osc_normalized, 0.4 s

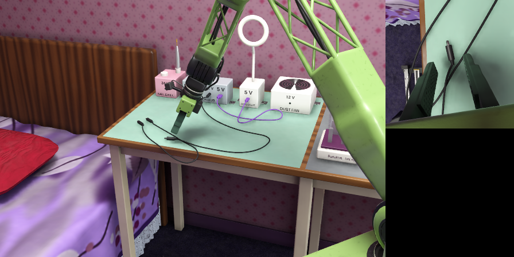R 861 199 43, 24 35 -91, 83 -56 0, 40. Camera -455 729 737, 82 -37 -44, -42 -90 -3

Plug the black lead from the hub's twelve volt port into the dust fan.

[0.057, 0.077, -0.192, 0.000, 0.000, 0.000, 0.64]
